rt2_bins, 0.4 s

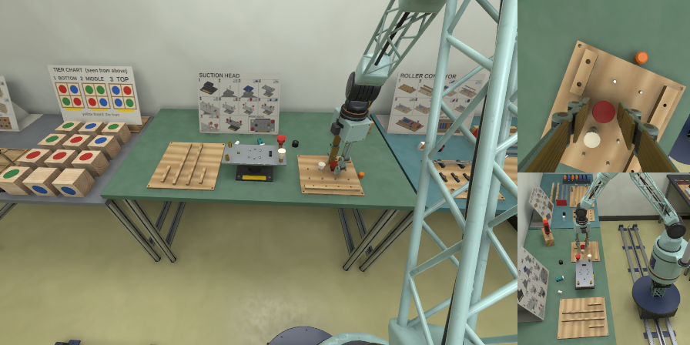R 739 -82 38, 0 0 -100, -97 -25 0, 53. Camera 60 214 674, 69 3 -72, 5 -100 0

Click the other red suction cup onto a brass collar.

0 128 128 128 128 128 128 215
